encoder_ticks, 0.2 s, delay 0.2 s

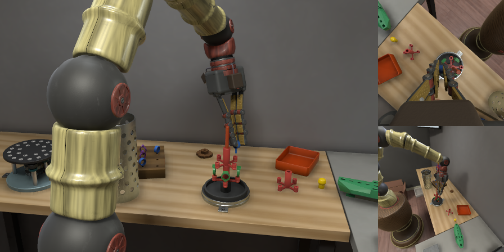R joints 32 13 19 86 -16 72 128, 459 -351 155, -28 -14 -95, -45 89 0, 8. Torso joints 124. Base. Camera -527 -82 606, 91 -14 -38, -15 -99 0
2409,2195,2269,3024,1862,2867,3503,8,124,0,0,2048

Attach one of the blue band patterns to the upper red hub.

2408,2194,2275,3030,1861,2855,3507,0,124,0,0,2048
